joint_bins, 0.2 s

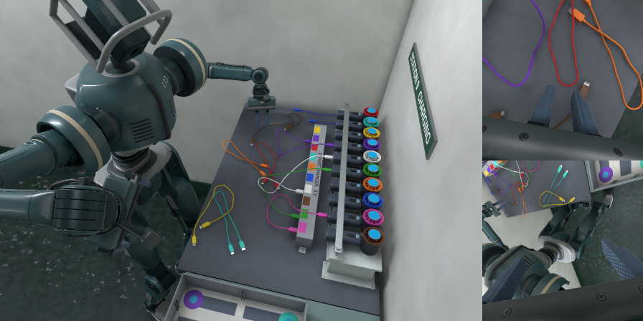R joints -26 117 41 91 -28 104 -166, 355 -313 469, -28 52 -80, 14 -81 -57, 110. L joints -50 39 49 113 79 -82 -78, 215 482 82, 25 -29 -92, -85 -53 -6, 25. Torso joints 463. Base. Camera 753 -563 1012, -38 61 -69, 85 52 -1

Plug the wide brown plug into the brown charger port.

128 128 128 128 128 128 128 255 129 112 126 125 121 116 85 58 128 128 128 128
